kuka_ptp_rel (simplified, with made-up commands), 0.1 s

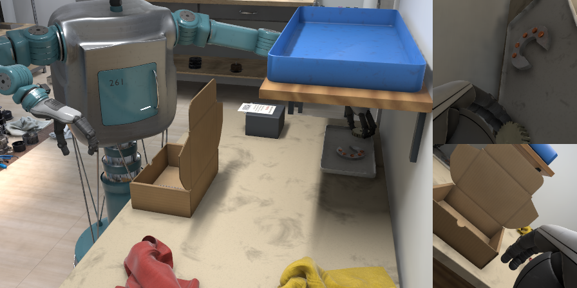R joints 84 85 -74 130 79 -39 12, 473 -266 133, 20 15 -97, 78 57 25, 71, tips 15 4 125, 21 89 126, 4 90 125. L joints 70 66 -59 59 81 -46 -25, 596 597 20, 4 23 -97, -99 16 0, 50, tips 15 -14 124, 21 -77 125, 4 -80 125. Torso joints 229. Base. Camera 1494 -510 621, -76 48 -43, 53 85 -1

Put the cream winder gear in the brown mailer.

R: PTP_REL {A1 -0.02, A2 0.06, A3 -0.01, A4 0.00, A5 0.06, A6 0.06, A7 -0.08}
R: GRIP(70.7)
L: PTP_REL {A1 -0.70, A2 2.15, A3 -0.04, A4 4.10, A5 -2.51, A6 2.18, A7 3.26}
L: GRIP(34.8)
L: SET_thumb({thumb_x -0.1, thumb_y -0.9, thumb_z 0.0})
L: SET_index({index_x 0.0, index_y 2.8, index_z -0.3})
L: SET_middle({middle_x -0.9, middle_y 1.1, middle_z -0.3})
